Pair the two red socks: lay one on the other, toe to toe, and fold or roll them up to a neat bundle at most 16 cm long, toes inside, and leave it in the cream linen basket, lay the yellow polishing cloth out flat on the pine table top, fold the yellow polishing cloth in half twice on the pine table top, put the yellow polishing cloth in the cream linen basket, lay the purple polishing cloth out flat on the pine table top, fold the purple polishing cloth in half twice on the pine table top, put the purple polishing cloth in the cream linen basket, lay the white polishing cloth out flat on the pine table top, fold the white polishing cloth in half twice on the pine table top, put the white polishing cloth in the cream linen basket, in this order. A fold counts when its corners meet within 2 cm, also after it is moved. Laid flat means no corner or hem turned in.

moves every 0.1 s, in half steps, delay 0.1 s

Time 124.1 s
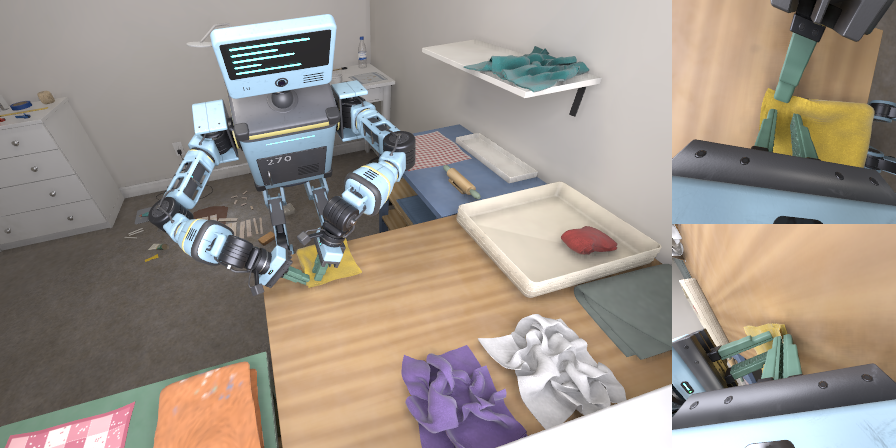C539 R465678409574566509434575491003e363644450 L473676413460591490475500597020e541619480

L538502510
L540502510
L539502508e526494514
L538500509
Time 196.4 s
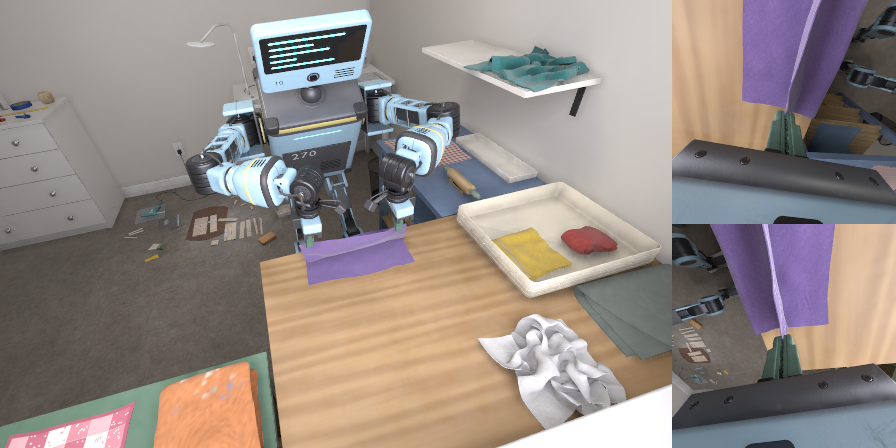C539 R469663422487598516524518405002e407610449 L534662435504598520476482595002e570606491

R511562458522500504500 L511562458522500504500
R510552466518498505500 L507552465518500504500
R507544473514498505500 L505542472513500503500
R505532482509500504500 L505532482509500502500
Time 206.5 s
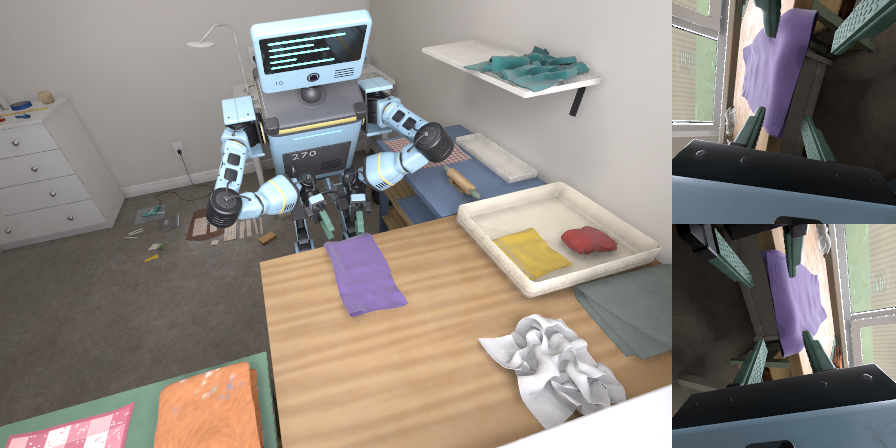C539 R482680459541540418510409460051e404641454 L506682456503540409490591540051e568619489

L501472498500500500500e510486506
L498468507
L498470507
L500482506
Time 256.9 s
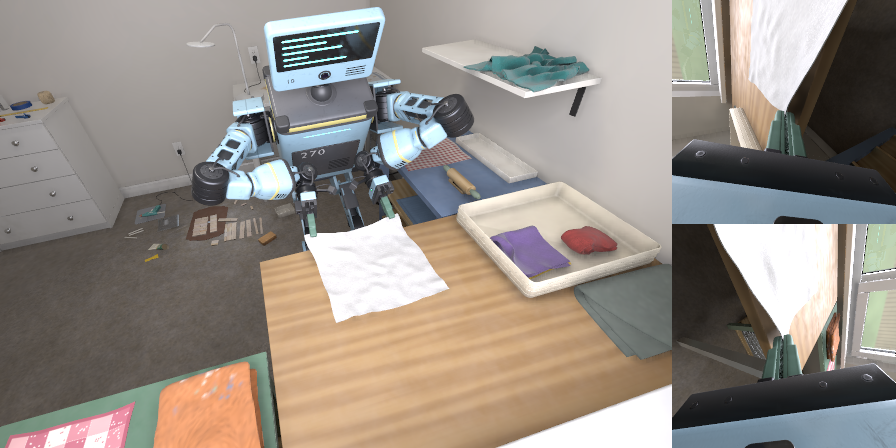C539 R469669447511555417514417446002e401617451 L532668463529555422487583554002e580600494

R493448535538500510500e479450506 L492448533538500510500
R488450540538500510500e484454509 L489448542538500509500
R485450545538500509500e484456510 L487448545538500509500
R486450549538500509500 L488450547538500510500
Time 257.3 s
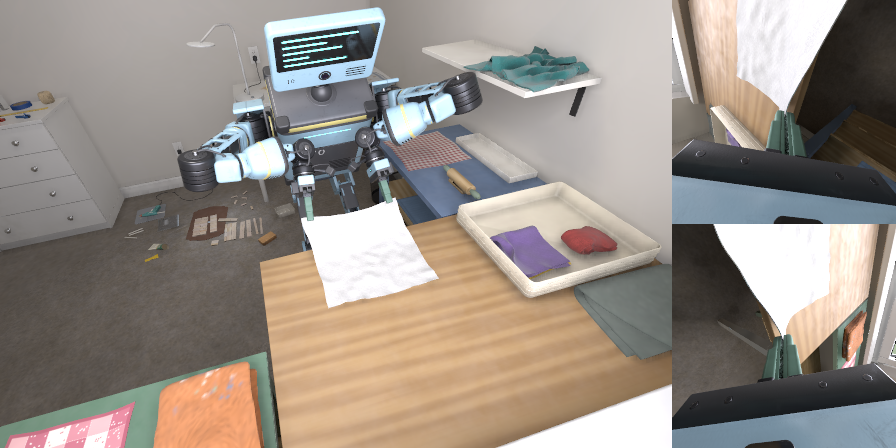C539 R467657454507576436519436426002e396607453 L530657471524576440482564574002e588587503

R488450547536500511500e489448511 L490450546536498511500e521480532
R490458540532500510500e491444513 L492458539531498508500e519502518
R493470527525500508500e491460511 L495470526524500506500e511506509
R500484494520500505500 L503486495519500503500
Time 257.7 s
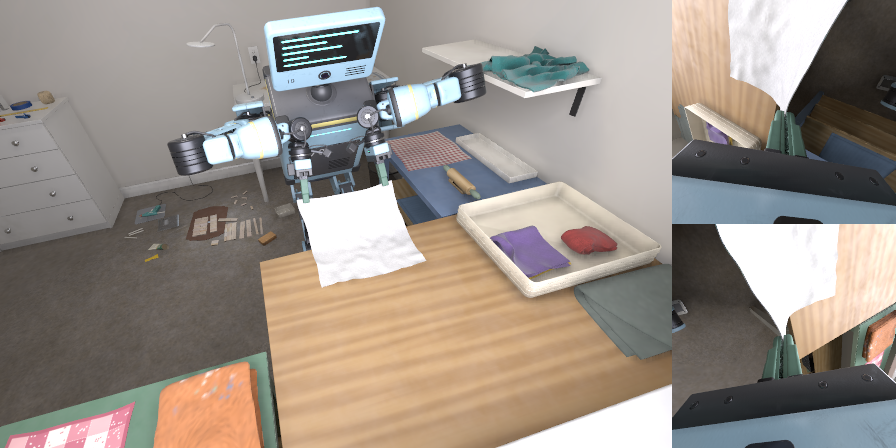C539 R465647464502591458523459412002e393594456 L528646480518591462478541588002e593583510

R508496461516502504500 L510496462516500504500
R516502436518502504500 L517504433518500504500
R522502421520500505500 L522504420520500505500
R519502431516500504500 L519502431516500504500
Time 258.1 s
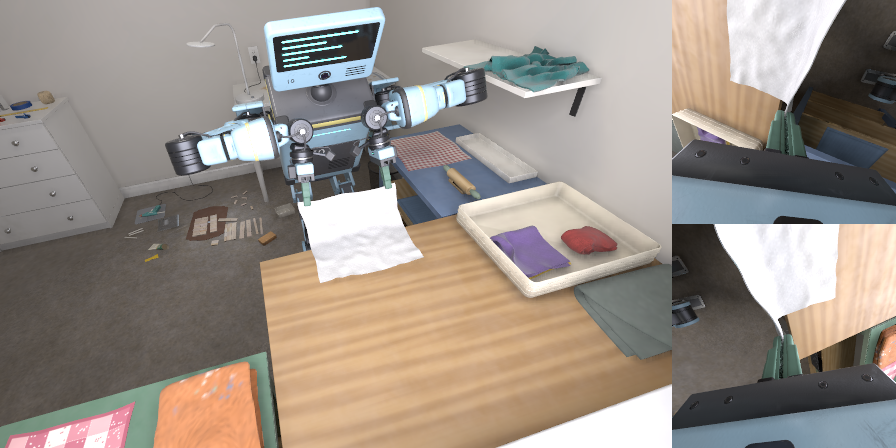C539 R467646454499595469523470407002e392596456 L530646470516595473477530593002e594586510

R513502449511500503500 L514500451511500503500
R505500474 L506498476
L502500491
R500500500500500500500 L500500500500500500500
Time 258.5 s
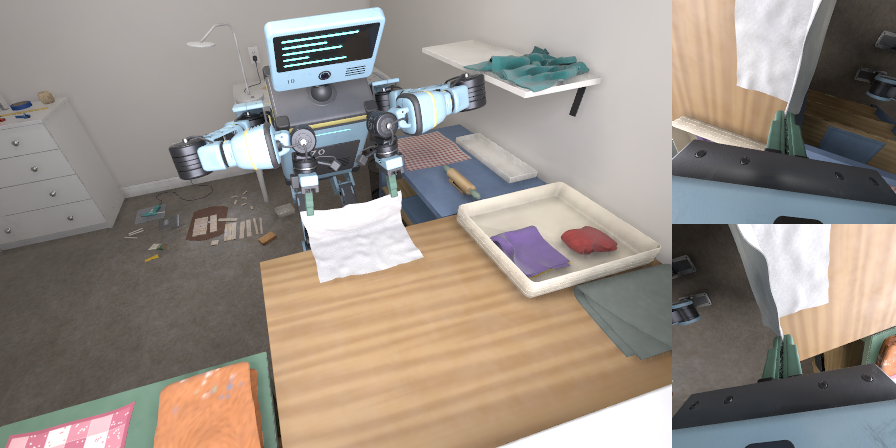C539 R469646445497597476523477405002e394599455 L533646461514597480476523594002e593589507

hold
hold
hold
hold
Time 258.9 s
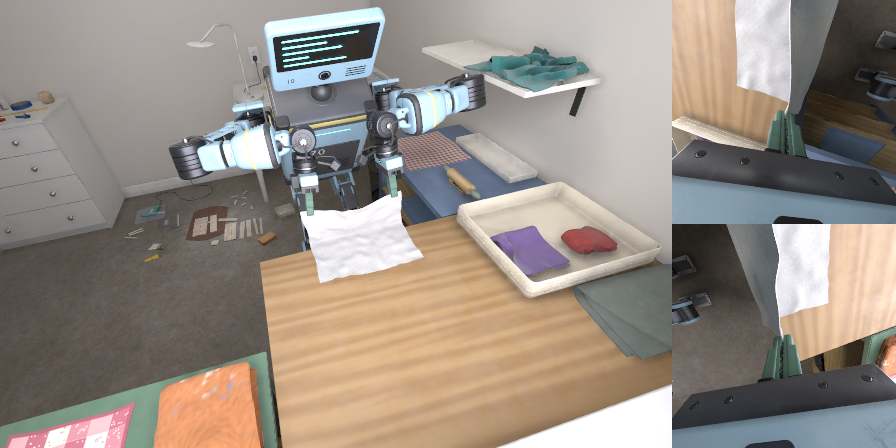C539 R469646445497597476523478405002e394599455 L533646461514597480476523595002e593589507

hold
hold
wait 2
R501500498502500501500 L501502496502500501500
R508504485509500502500 L509504479509500502500e497504495
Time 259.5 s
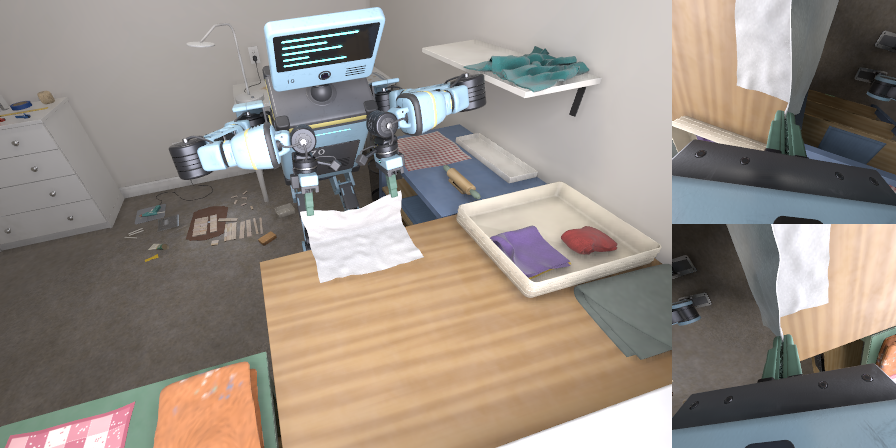C539 R469646445497597476523477405002e394599455 L533646461514597480476523594002e593589507

R518510468518500504500e523504494 L518510458518500504500e488508485
R525520448527500507500e541510489 L526520437526500505500e481520474
R526530437531500508500e554520485 L530532428531500508500e471534462
R524548436533500508500e560534486 L526550429534500510500e461544455
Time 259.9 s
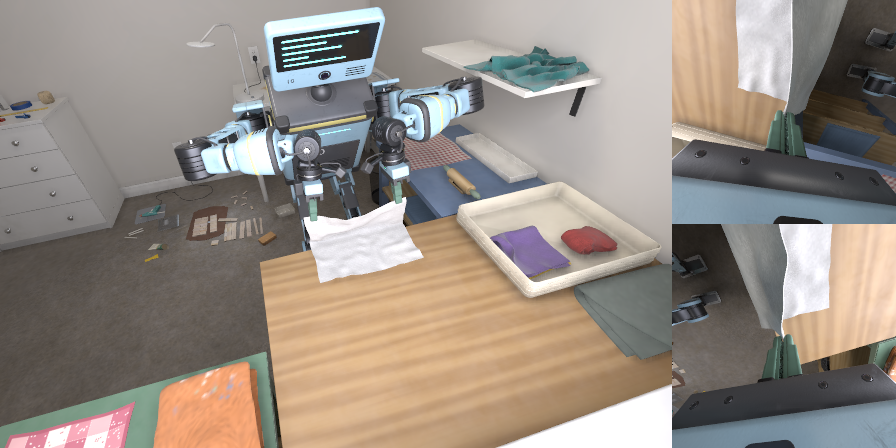C539 R472648438494599488524490403002e399600453 L536648453511599492476510597002e591591504

R520562437533500508500e565538489 L521562432533500508500
R515572440531500508500e568544492 L517572440531500506500
R514576444527500507500 L514574444527500507500
R512570453522500506500 L512568453524500506500
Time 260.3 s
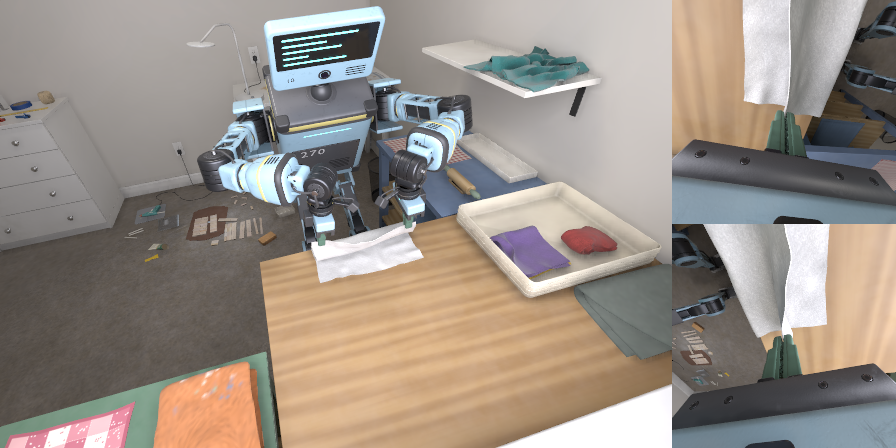C539 R477661425488598513524516404002e413608450 L541660438505598517476484596002e580601493

R510558460518498505500 L510556460520500505500
R508548469516498504500 L506548469515500502500
R506538476511500503500 L506538476511500501500
R503522487505500503500 L503520487
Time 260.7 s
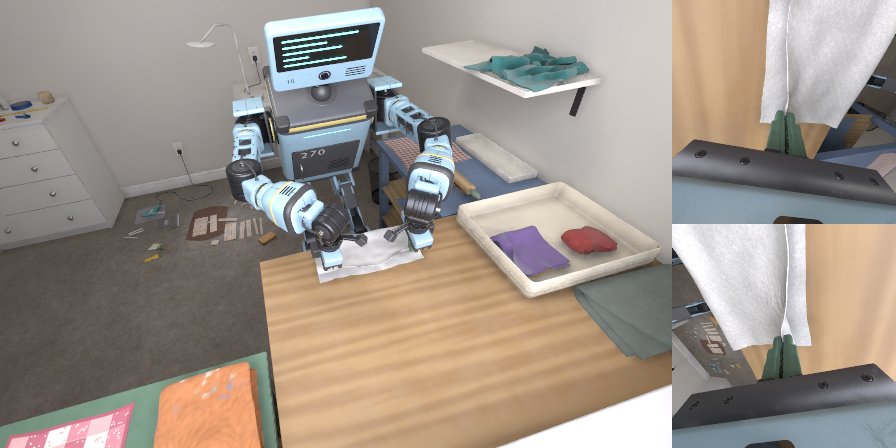C539 R479674416484594529524532408002e430617451 L543673430500594533477468592002e564613485

hold
L502500499
L502500499
hold
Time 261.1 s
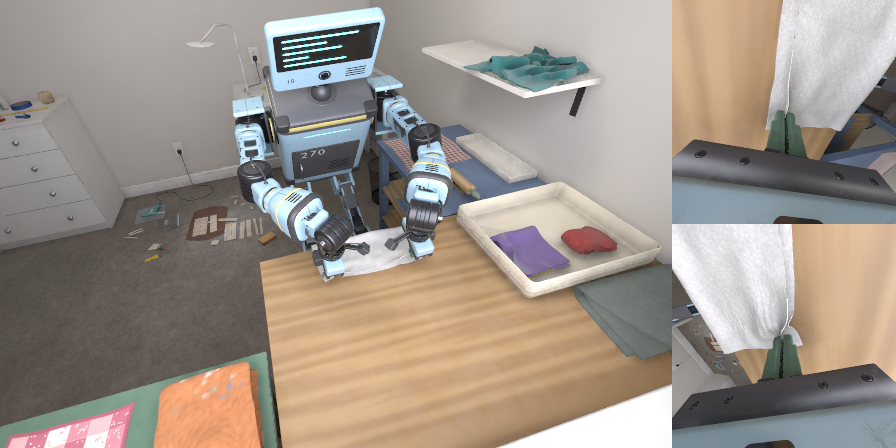C539 R479677414483594531523534409002e434619452 L543676428500594535478466591002e559616484

R500498500500500500511 L500500500500500500511
hold
hold
hold
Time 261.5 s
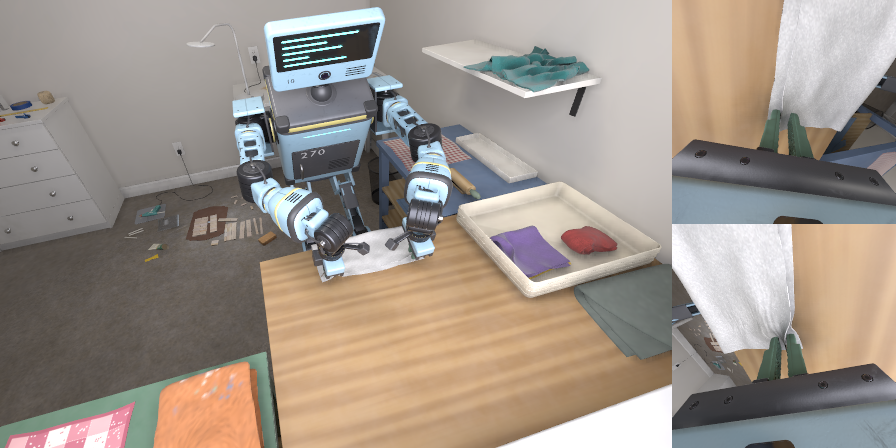C539 R479677414483594531523534409013e434619452 L543676428500594535477466591013e559616484

R501500498498500501512 L499500498498500501512
R502498491491500498500 L502498491491500498500
R505496486484500496515 L505496486484500496515
R504494482480500495500 L504492484482500495500
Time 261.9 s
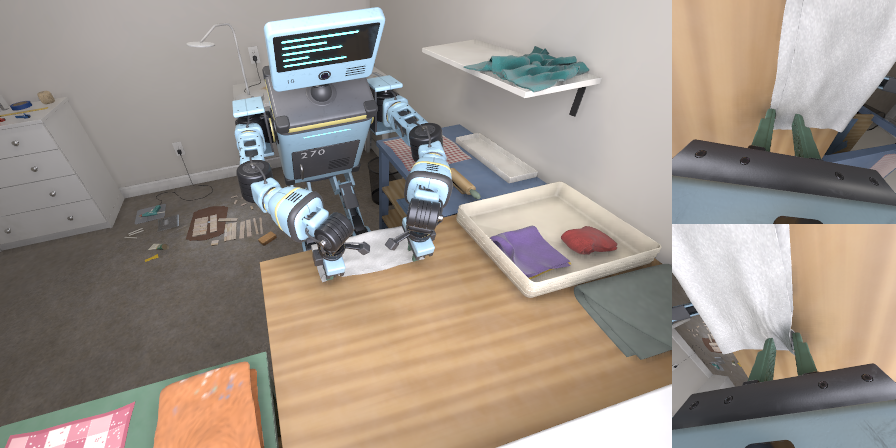C539 R479677414483595528523531408025e433618452 L543676427501595532477469592025e560615484

R504492482479500493511 L504490482480500495511
R504484482479500493500 L504486482478500496500
R506476490478502496509e468474496 L501478489477498498509e542468518
R508468512479500499500 L488468509476498504500
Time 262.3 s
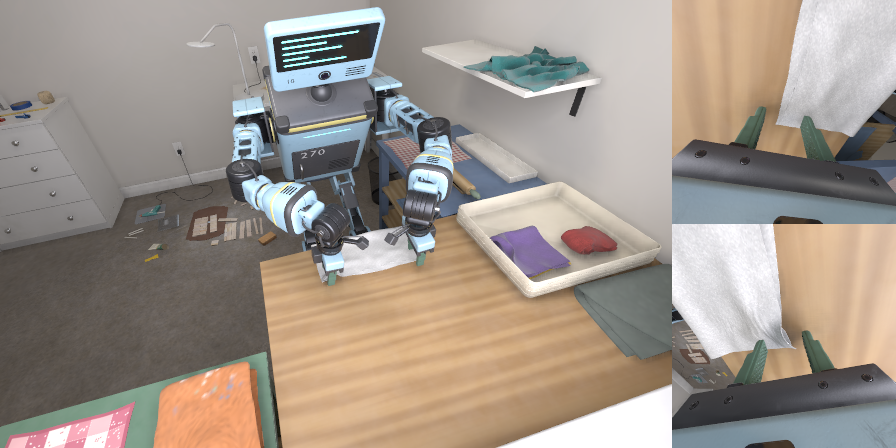C539 R480674410488598514524516404050e427616451 L544674423505598518476484596049e567612486

R509466541480500503516 L473468536479500514516
R509478566484500509500 L457480561482500526500
R511490578489500511511 L447490572484498531511
R511496570494500510500e500486500 L453496564489498528500e565506549
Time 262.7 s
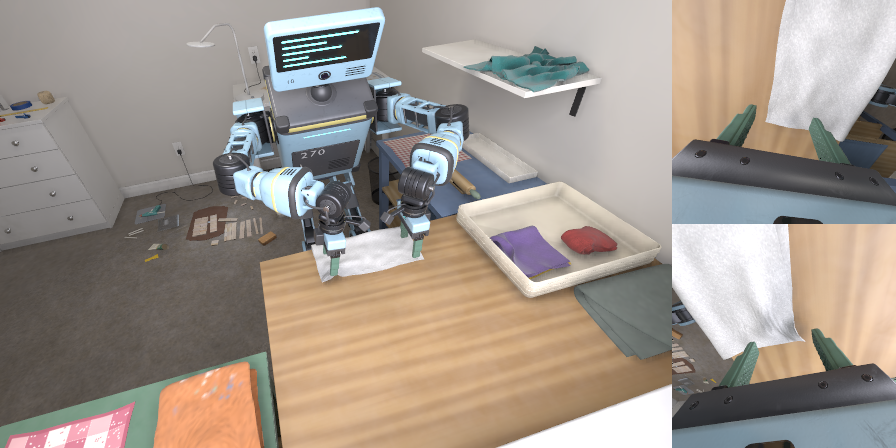C539 R482668417485599499524502403075e420610450 L539668430495600502476497597075e582606494

R507498548496500507500 L465498547493500521500e542502534
R502500522 L482498524497500511500
hold
R500500500
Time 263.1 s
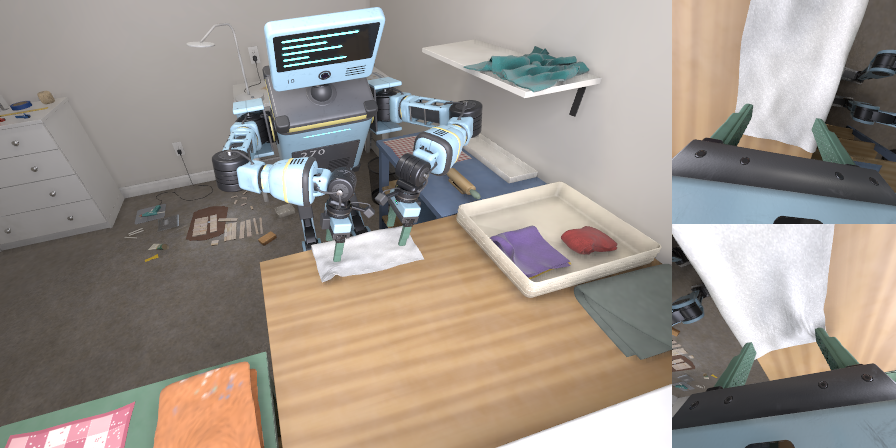C539 R484668428480598495524500403084e420608450 L532667440480598495476500597083e593607501

hold
hold
R501510502498500507500 L501510502498500507500
R501520504497500513500 L501522502497500513500
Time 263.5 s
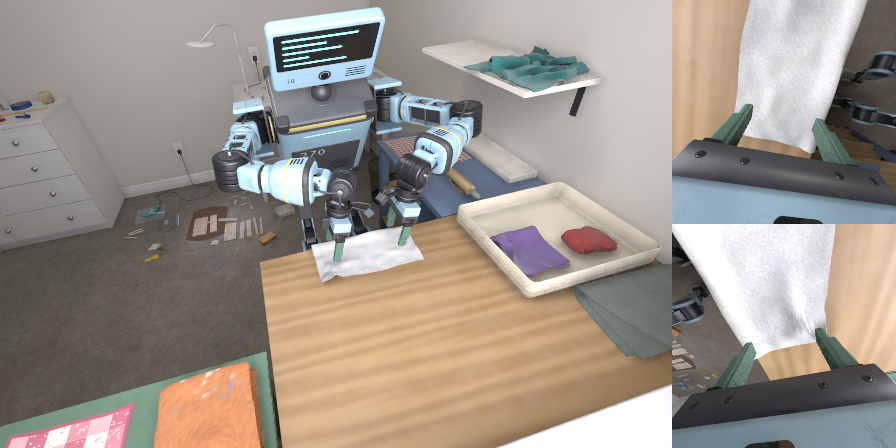C539 R484668428480598495524500403084e420608450 L532667440480598495475500597083e593607501

R503534503496500518500 L503534503496500518500
R503542503495500518500 L503542503495502518500
R501540502497500511500 L502542501497502511500
R502532499499498504500 L498532501499498504500
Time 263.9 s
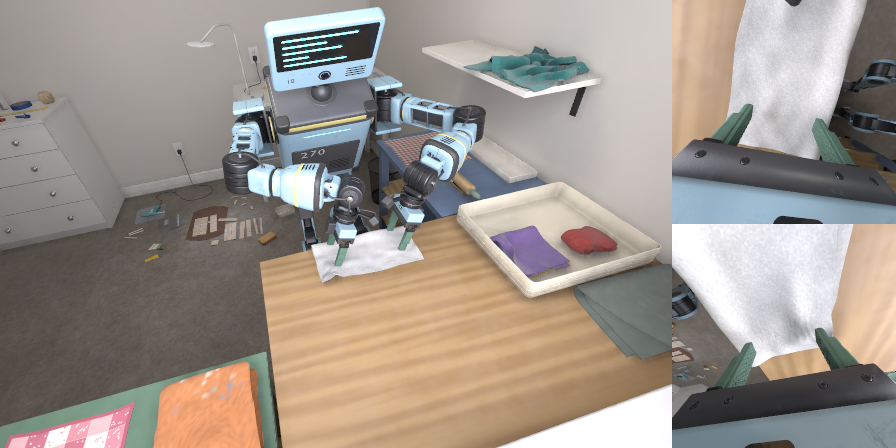C539 R484674429469595492524500403084e427611451 L532674441469595492476500597083e597614505

R503520489501490502500 L492518502500490500500
R509506479500482500500 L491506505500482500500
R516504469500472500500 L487506506500472500500e503490503
R520504459500464500500 L485506506500464500500
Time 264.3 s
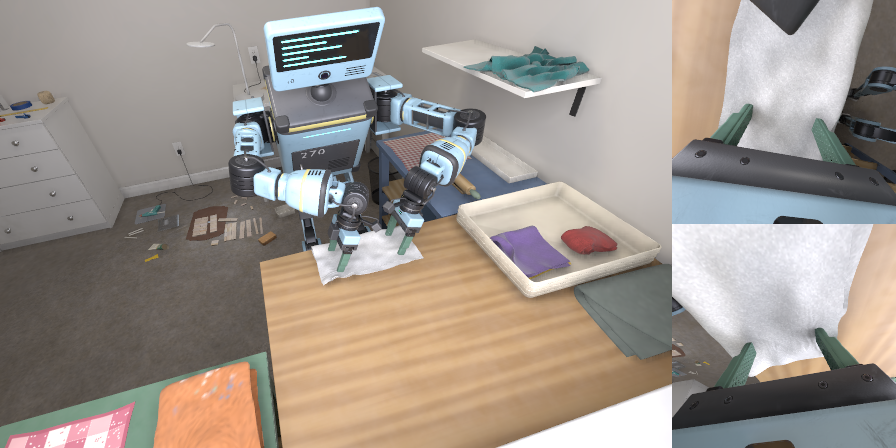C539 R485678427467594490531500405084e430613451 L531677441467594490469500595083e598616506

R521504455500462500500 L482506509500462500500
R521504455500462500500 L482506509500462500500
R522504457500462500500 L482506509500462500500
R522504457500460500500e513496503 L481506507500462500500
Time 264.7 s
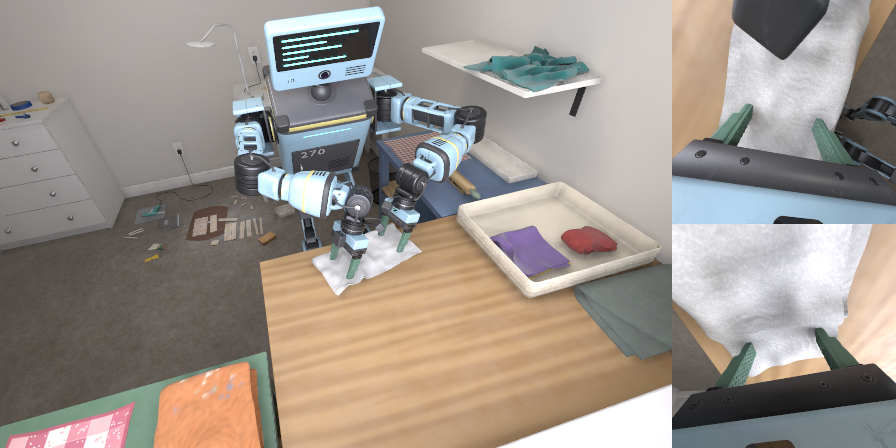C539 R489678418471594481554500416084e433613452 L528677443471594481445500584083e598614506

R522504457502460499500e513496503 L483506507500462500500e492488492
R522504457502462499500 L484506509500462500500
R523504461500462500500 L481506507499460498500
R526504466500462500500 L479506506501460498500
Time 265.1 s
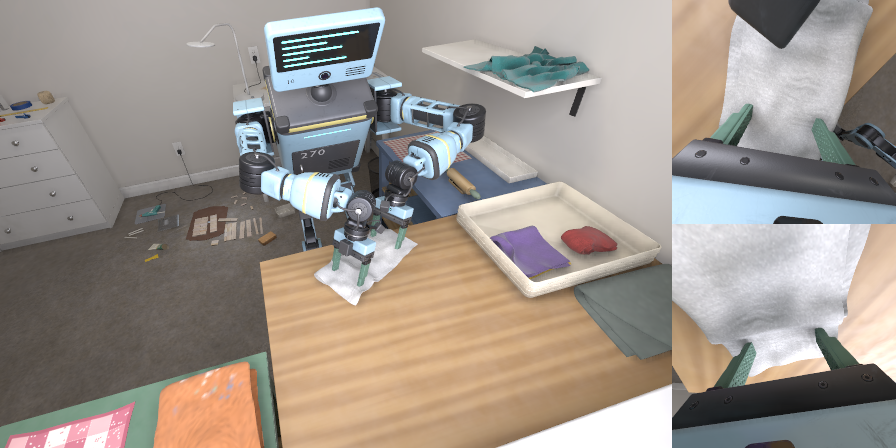C539 R494678409477594474576500435084e436612452 L524677445477594474424500565083e597612505

R528504472500462500500 L476506502502462499500
R529504476500462500500 L475506500500462500500
R530504481500460500500 L473506499500462500500
R533504485502460499500 L470506498500462500500e463496471
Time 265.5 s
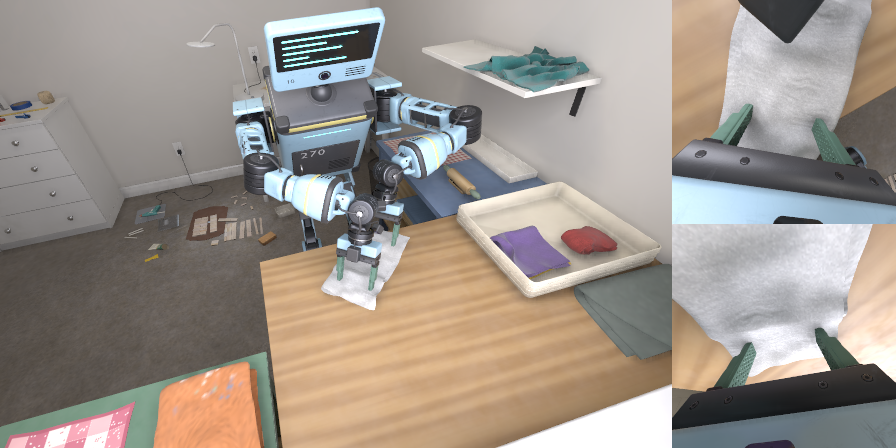C539 R499678403485594469591500458084e439614453 L519677445485594469409500541083e592612501

R534504489502462499500 L470506496499460498500
R534504489500462500500 L468506496499460498500
R532504489500460500500 L470506496500462500500
R534504489500460500500e514500507 L470506496500462500500
